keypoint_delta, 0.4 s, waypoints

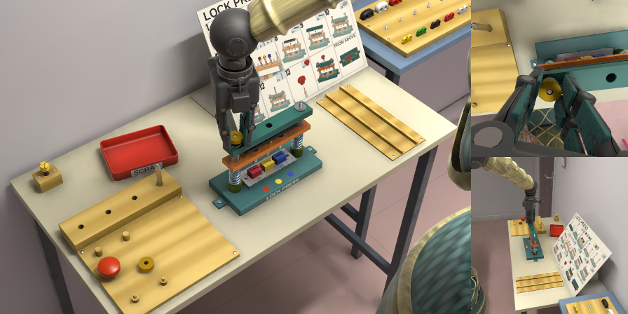R 1 938 993, 0 100 -1, 97 0 23, 27. Base. Camera 1117, 0 71 70, 100 0 0

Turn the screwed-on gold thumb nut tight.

R500499500514500533485499470 B500500500
